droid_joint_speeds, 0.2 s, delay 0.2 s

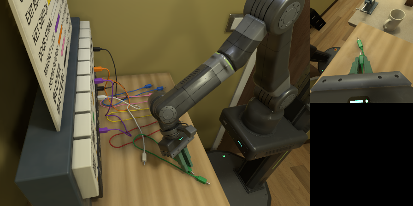R joints -12 41 81 36 74 -124, 497 167 21, -30 51 -81, 86 50 0, 13. Torso joints 475. Camera 746 486 643, -26 -69 -68, -96 29 7

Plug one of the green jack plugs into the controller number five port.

[0.00, -0.07, -0.02, -0.02, 0.08, 0.05, 1.00, 0.000]
